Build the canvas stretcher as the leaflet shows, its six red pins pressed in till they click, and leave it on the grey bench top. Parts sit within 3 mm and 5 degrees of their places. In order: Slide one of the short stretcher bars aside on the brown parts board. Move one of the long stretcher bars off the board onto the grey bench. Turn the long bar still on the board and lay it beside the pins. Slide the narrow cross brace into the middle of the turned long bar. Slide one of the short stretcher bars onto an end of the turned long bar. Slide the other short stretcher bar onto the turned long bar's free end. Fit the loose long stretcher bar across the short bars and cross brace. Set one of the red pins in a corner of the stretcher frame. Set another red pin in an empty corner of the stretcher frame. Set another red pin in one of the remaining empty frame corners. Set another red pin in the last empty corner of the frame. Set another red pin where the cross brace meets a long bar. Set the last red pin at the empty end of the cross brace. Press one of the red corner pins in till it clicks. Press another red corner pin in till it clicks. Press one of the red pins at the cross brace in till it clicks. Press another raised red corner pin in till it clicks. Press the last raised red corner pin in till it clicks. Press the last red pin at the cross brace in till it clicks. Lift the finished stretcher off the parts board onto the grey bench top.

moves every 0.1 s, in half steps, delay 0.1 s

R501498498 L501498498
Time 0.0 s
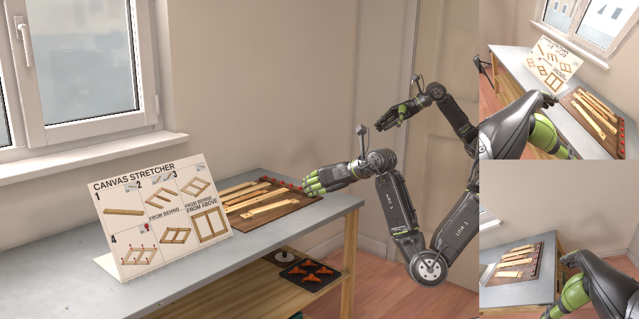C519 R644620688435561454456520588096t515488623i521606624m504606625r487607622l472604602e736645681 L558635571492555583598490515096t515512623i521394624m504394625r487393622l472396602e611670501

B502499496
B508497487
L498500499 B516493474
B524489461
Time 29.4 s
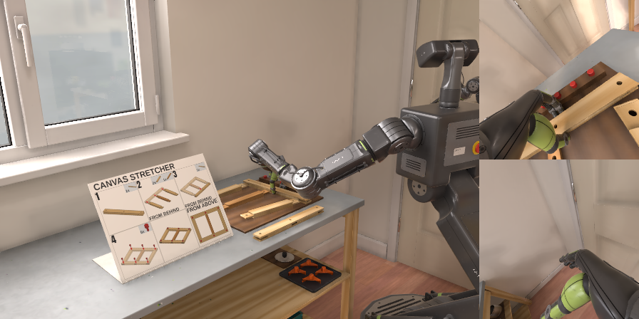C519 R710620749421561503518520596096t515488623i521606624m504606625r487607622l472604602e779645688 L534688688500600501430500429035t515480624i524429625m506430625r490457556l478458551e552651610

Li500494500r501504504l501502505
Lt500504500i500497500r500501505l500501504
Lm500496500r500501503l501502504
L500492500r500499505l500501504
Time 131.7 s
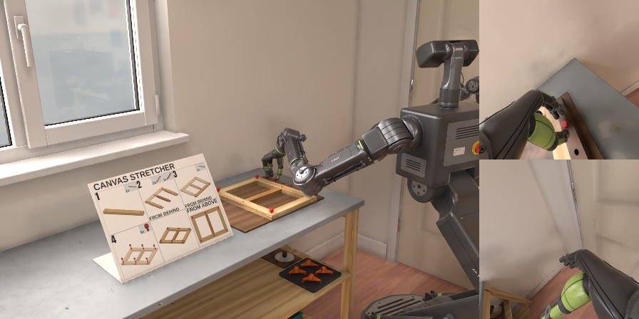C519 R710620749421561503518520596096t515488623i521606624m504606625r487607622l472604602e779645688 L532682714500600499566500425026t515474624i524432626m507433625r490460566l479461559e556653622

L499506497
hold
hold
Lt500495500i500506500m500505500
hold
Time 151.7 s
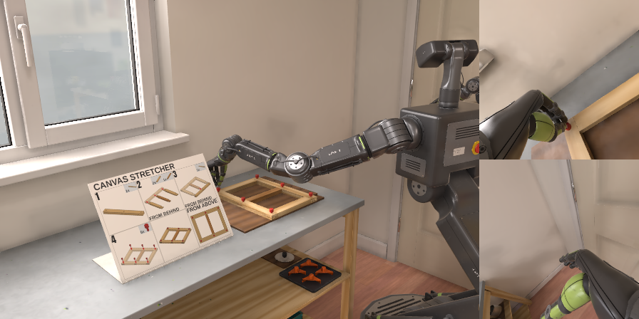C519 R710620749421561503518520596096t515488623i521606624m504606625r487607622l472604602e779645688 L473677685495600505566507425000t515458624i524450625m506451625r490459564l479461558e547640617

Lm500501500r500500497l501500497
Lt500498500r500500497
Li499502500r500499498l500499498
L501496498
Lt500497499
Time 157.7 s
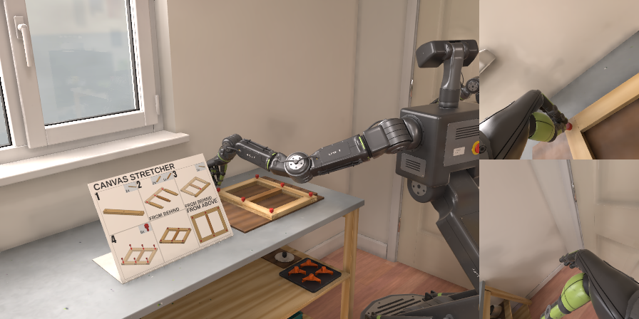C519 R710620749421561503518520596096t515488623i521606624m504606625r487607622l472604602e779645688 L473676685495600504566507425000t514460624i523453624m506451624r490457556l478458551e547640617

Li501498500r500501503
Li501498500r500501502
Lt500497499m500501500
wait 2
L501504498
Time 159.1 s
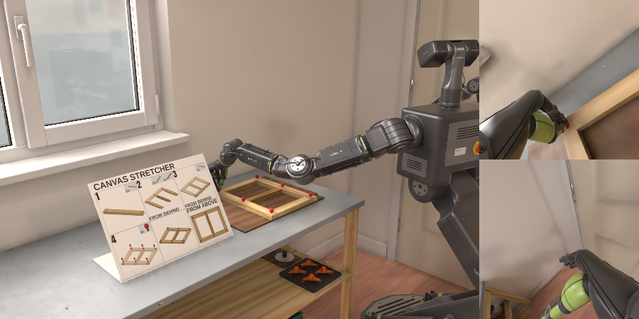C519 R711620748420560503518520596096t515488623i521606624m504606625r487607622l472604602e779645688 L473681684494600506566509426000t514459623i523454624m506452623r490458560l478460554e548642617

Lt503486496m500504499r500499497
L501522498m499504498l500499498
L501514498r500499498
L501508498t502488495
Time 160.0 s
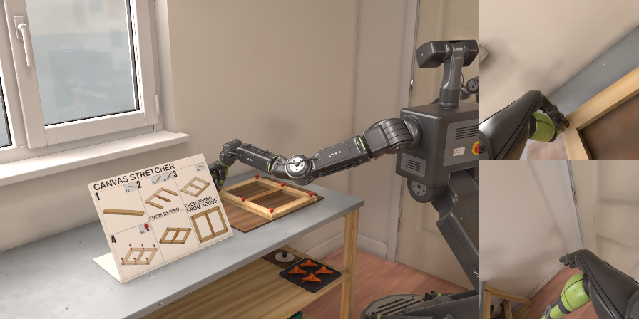C519 R710620749421561503518520596096t515488623i521606624m504606625r487607622l472604602e779645688 L473681684495600505566507425000t514459624i523454624m506452624r490457556l478458551e548642616

Lt502487496
L506492502
L515482510t502489496
L537470531t502491497i499501499m500503499
L563468554t502492497i499500499r500501501l501501501
L585478570t502490496i499501499
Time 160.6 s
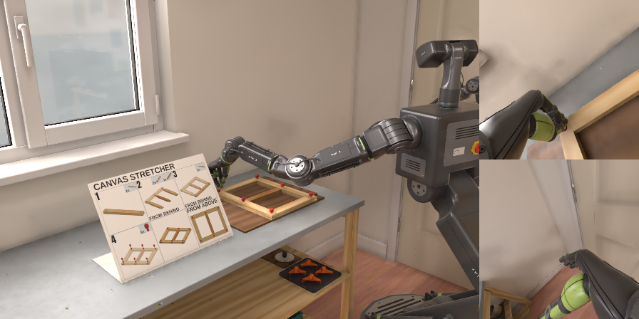C519 R710620749421561503518520596096t515488623i521606624m504606625r487607622l472604602e779645688 L476678688495600505566507425000t514459624i523454624m506451624r490457556l478458551e548642616

L594490578t502489496i499502499m500504498
L595496581t503486495i499503498m500505497
L595498581r499499499l500499499
L591500577t502494498i501500500m500501499r499499498l500499498
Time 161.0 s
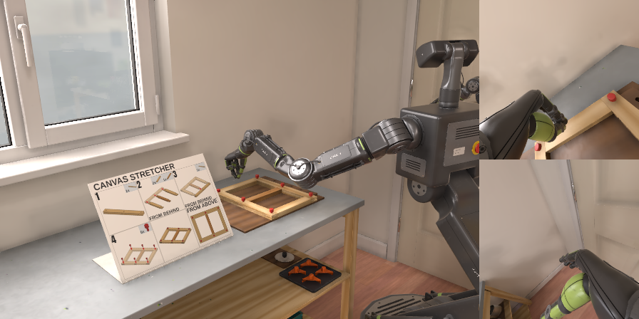C519 R710620749421561503518520596096t515488623i521606624m504606625r487607622l472604602e779645688 L495676704495600504566507425000t514459624i522453624m506451625r490458557l479459552e552647621

L583504570t501497499i501498500m499499500r500499499l500500499
L562506551i501498500r500501502l501501502
L539506532i501498500r500501503l501501503
L517502513t501497499r500501503
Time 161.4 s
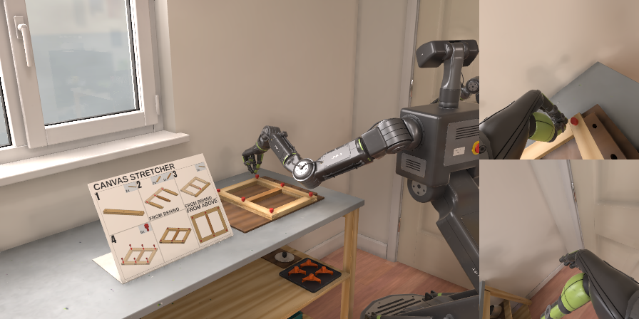C519 R710621749421561503518520596096t515488623i521606624m504606625r487607622l472604602e779645688 L512677720495600504566507425000t514459624i523453625m506450625r490457557l478459551e557650631

Li501498500l500501502
L499498497r500500501
Lt500497499
Lm500501500r500500501
Li501497501
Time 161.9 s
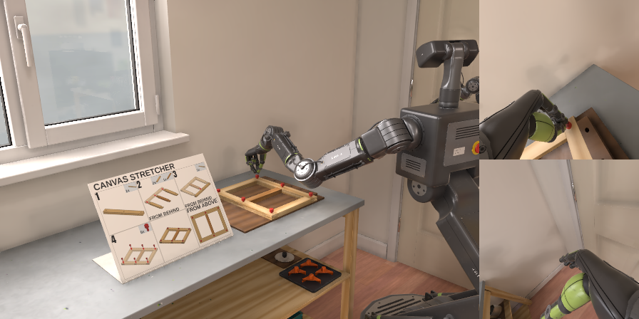C519 R710621749421561503518520596096t515488623i521606624m504606625r487607622l472604602e779645688 L514677721495600504566507425000t514459624i524453625m506450625r490458560l478460554e558651632

hold
hold
Lt500498499i500498500
hold
hold
L499498497
Li501498500
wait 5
L501504498
L501514498
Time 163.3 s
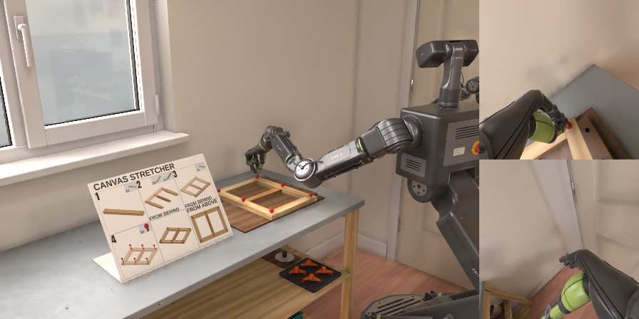C519 R710620749421561503518520596096t515488623i521606624m504606625r487607622l472604602e779645688 L514677721495600504566507425000t514460624i523453625m506451625r490458560l478460555e558651632

L501522498
L501526498
L501528496t501494498i500498500m500501499
L503534497t502489496i499501499m500504498r500500499
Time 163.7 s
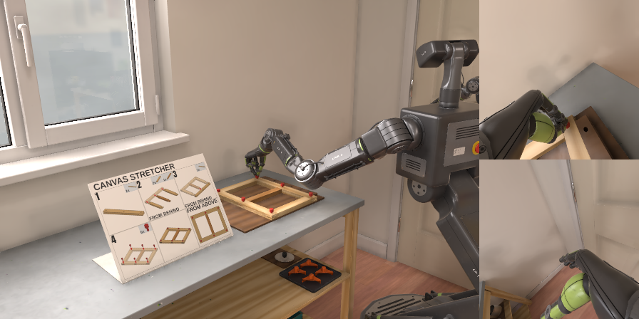C519 R710620749420561503518520596096t515488623i521606624m504606625r487607622l472604602e779645688 L514680721494600505566507425000t513460624i523453624m506451624r490458560l478460555e559652632

L501536498t502486495i499503498m500505498r500500498l500499498
Li499503498r500499497
L501522498l501499498e498500495
L501516496t503486496r500499498l500499498
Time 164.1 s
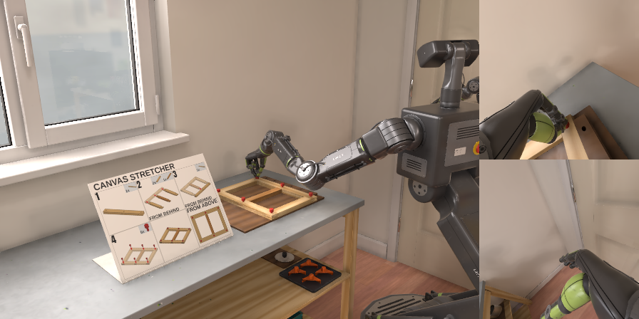C519 R711620748420560503518520596096t515488623i521606624m504606625r487607622l472604602e779645688 L514682721494600506566508425000t514459623i523454624m506452624r490458559l478459553e559653632

L501510498r500499498
L501502498
hold
L501502498t502490496i499501499m500503498
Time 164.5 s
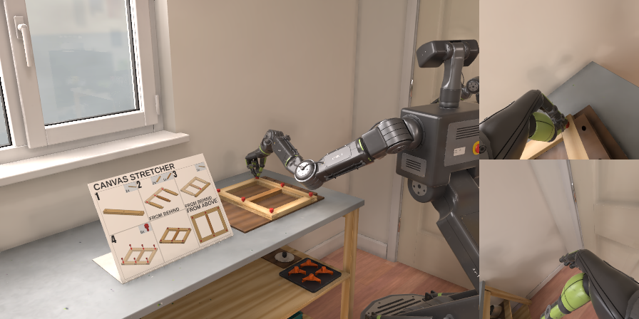C519 R710620749421561503518520596096t515488623i521606624m504606625r487607622l472604602e779645688 L514681721495600504566507425000t514458624i523454624m506451624r490457556l478458551e558652632

Lt502491497r500500501
Lt502490496l501500501
L501500496t503487495i499503498m499505498
L503494493r499500499l501500500
L509484486l500500499
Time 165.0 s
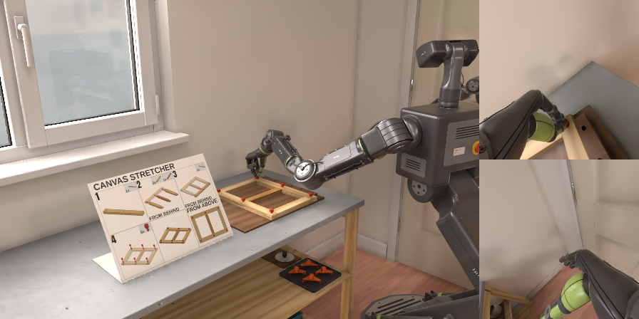C519 R710620749421561503518520596096t515488623i521606624m504606625r487607622l472604602e779645688 L515681721495600504566507425000t514458624i523454624m506451624r490457557l479458552e558652631

L526472465
L547468445
L563478425
L571490414
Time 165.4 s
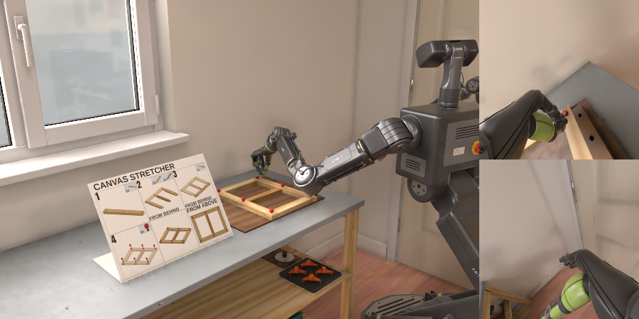C519 R710620749421561503518520596096t515488623i521606624m504606625r487607622l472604602e779645688 L522676713494600505566507425000t514458624i523454624m506451625r490457556l478458551e557654624

L571500414
L566504422
L547506443t502495499i500499500m500502499r500499498l500499499
L531506465t501498499i501498500m500501500r500500501l500500501
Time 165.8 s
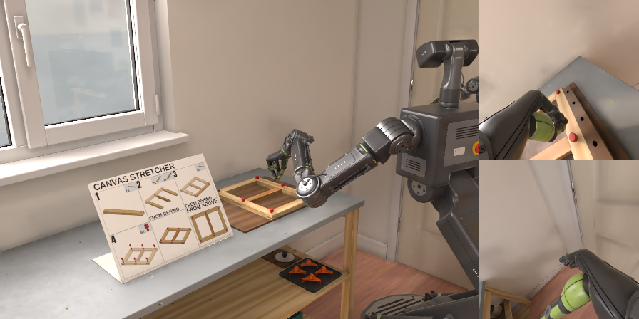C519 R710620749420561503518520596096t515488623i521606624m504606625r487607622l472604602e779645688 L536676696494600505566508425000t514458624i523454624m506451625r490457556l478458551e557658606

L515504482i501497501m500501500r500501502l501501502
Lm500500499r500502504l501502503
Lm500500499l501501503
Li501498500r500501502
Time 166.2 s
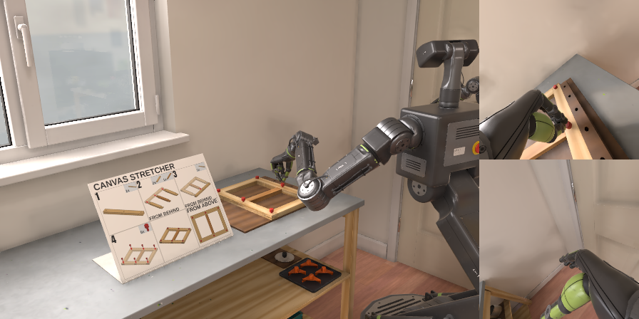C519 R710620749421561503518520596096t515488623i521606624m504606625r487607622l472604602e779645688 L539677693494600505566507425000t514459624i523452625m506450625r490458558l478460553e557659602

Lm500501500
Lr500500501
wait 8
Lt500498499i501497500
hold
hold
L500504500
L499512502
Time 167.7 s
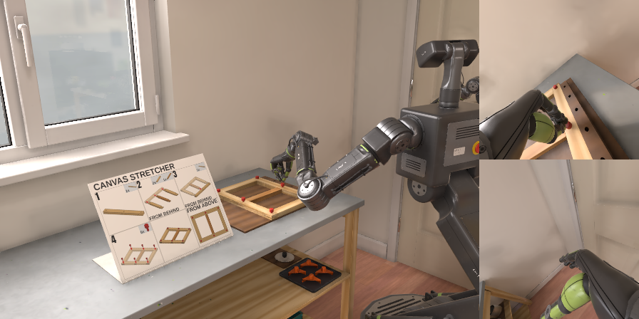C519 R710620749421561503518520596096t515488623i521606624m504606625r487607622l472604602e779645688 L539677693495600504566507425000t514460623i524453625m506450625r490459560l478459554e557659602

L500520500
L501524498
L501524498
L503532499t501492498i500502499m500505499
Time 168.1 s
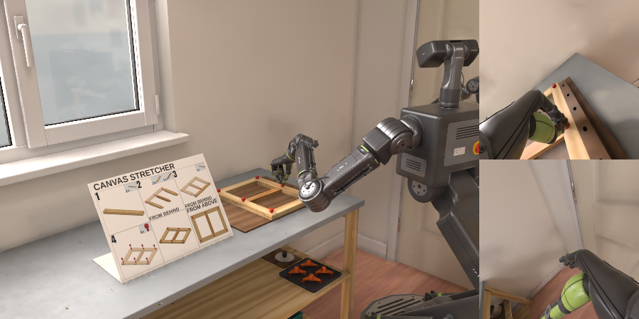C519 R711620749420561503518520596096t515488623i521606624m504606625r487607622l472604602e779645688 L539680694494600505566508425000t514460623i523453624m506451624r490459560l478459554e558660601

L501534498t502486496i499505498m499507498r500500499l500500499
L501534498t502486495r500499498l500499498
Lr500499497
Lt503486495i498503499m500506498l500499498
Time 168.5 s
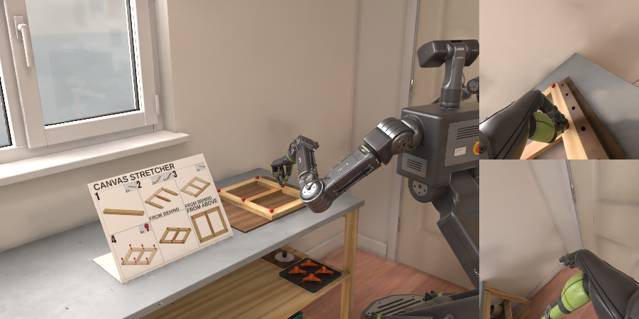C519 R711620748420560503518520596096t515488623i521606624m504606625r487607622l472604602e779645688 L539681694493600506566509425000t513460624i523456623m505452624r490458559l478459553e558660601

L500524496
L500516496t504485495r500499498
L499510497l501500499
L501506498
L501504498
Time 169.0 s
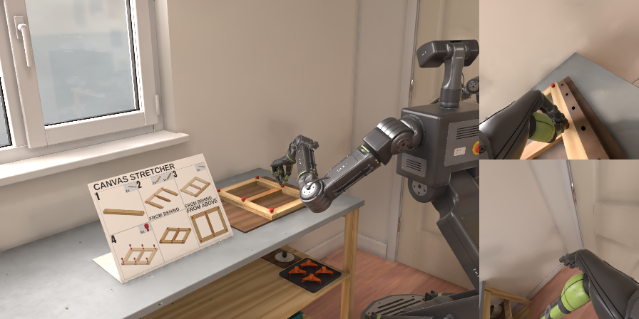C519 R711620749420561503518520596096t515488623i521606624m504606625r487607622l472604602e779645688 L539681694494600505566508425000t513460624i523455624m505452624r490457556l478458551e558660601

hold
Lm500507497
hold
L501504496
L503496493500502500500
L509486486500508500500
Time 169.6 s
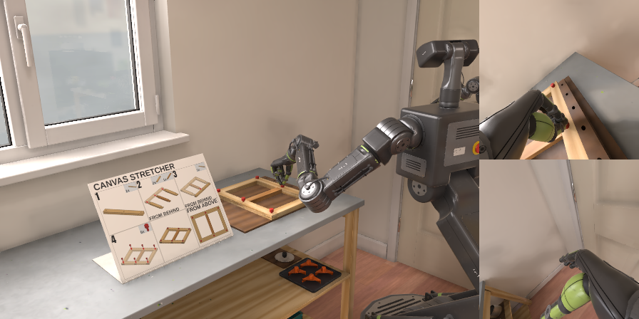C519 R710620749421561503518520596096t515488623i521606624m504606625r487607622l472604602e779645688 L540681693494600505566507425000t514458624i523454624m505452625r490457556l478458551e558660601

L527474468501526498500t502489496i499502499m501503497
L545470444501542498500
L559478424500556500500t502488496m500504497r500500501l500500501
L568490417498564499500t502487495i498504498
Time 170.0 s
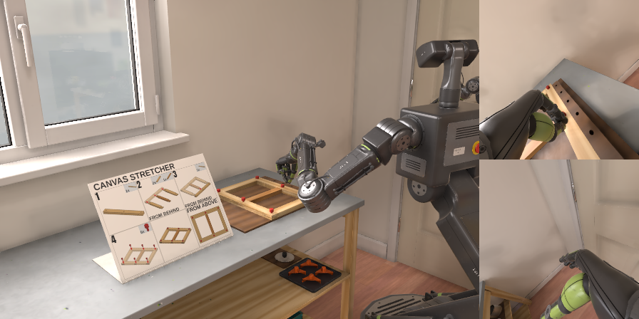C519 R710620749420561503518520596096t515488623i521606624m504606625r487607622l472604602e779645688 L547676685496600506547508412000t514458624i524452625m507451625r490457556l478458551e556656591

L570500417498566499500m499506497r499500500l500499500
L565504424501560498500r500500499l500500499e520462413
L549506444501546498500t502496499i500501499m500502499r500499498l500499498
L531506465501530498500t502499500i501500500m500501500r501500500l501501500
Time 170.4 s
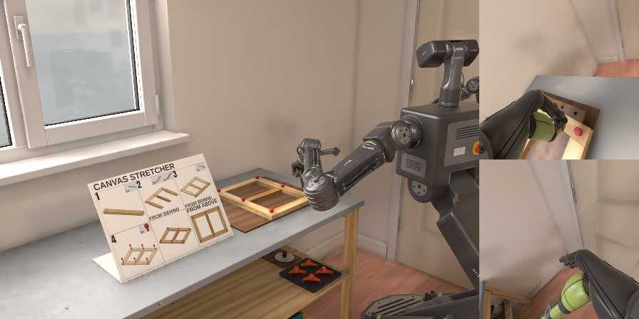C519 R710620748420561503518520596096t515488623i521606624m504606625r487607622l472604602e779645688 L562676668498600507501507400000t514457623i523451625m506450625r490457556l478458551e558644566

L513504483498516499500r500501502l501501502
L504502495t501498499r500502504l501502503
Lt501498499m499501499l500501503
hold
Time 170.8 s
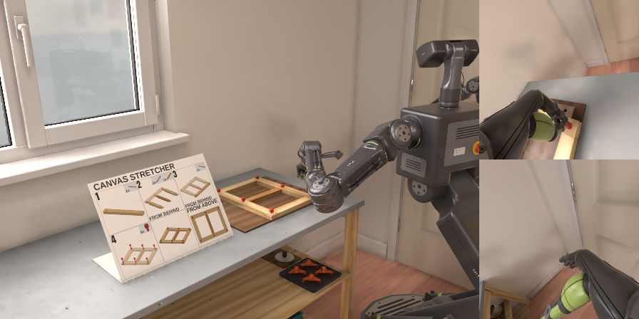C519 R710620749420561503518520596096t515488623i521606624m504606625r487607622l472604602e779645688 L564677665499600507494507400000t515458624i524450625m506450625r490458558l479459553e559644565

Lr500500501
Ll501500501
Lr500500501
hold
hold
Li499501499m501502499
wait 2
L500506500i499501500
L500512500
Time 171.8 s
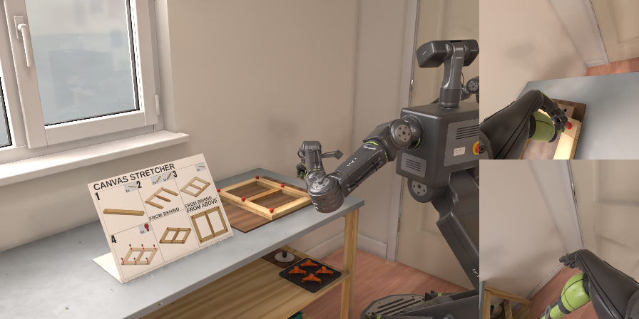C519 R710620749421561503518520596096t515488623i521606624m504606625r487607622l472604602e779645688 L564677665499600506494506400000t515458624i524450625m506450625r490458560l479460555e559644565

L500518500
L499524502
L500526500
L499532497t501493498i499506498m499506499
